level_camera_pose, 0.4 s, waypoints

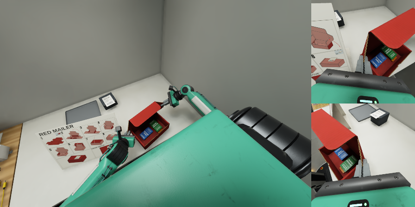R 51 665 497, -74 67 -4, -11 -7 99, 2. L -172 669 278, -2 66 75, 100 6 -3, 2. Base. Head -32 53. Camera 847, 0 80 61, 100 0 0
R513666374426567496489493599002 L457667319498566575600506497002 B500500500 E500500

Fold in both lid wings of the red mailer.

R512666370427567516518496598001 L460667320481567572597503523000 E503500
